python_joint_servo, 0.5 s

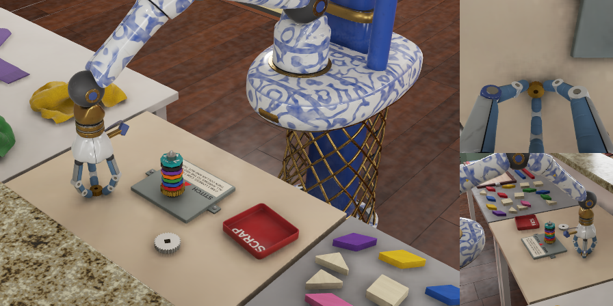R joints 10 62 -6 70 7 48 -77, 629 -129 15, 1 0 -100, 50 87 1, 28, tips 0 -23 146, 19 11 146, -19 11 146. Torso joints 489. Base. Camera 1387 925 980, -62 -54 -56, -66 75 2
arm.servo_j([0.166, 1.085, -0.103, 1.218, 0.127, 0.831, -1.351])
arm.gripper.move(0.028)
arm.move_thumb(0.000, -0.023, 0.146)
arm.move_index(0.019, 0.011, 0.146)
arm.move_middle(-0.019, 0.011, 0.146)
torso.move(0.489)
base.move(0.000, 0.000, 0.000)

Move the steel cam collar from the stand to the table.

arm.servo_j([0.165, 1.060, -0.103, 1.230, 0.124, 0.844, -1.349])
arm.gripper.move(0.039)
arm.move_thumb(0.000, -0.027, 0.146)
arm.move_index(0.023, 0.014, 0.146)
arm.move_middle(-0.023, 0.013, 0.146)
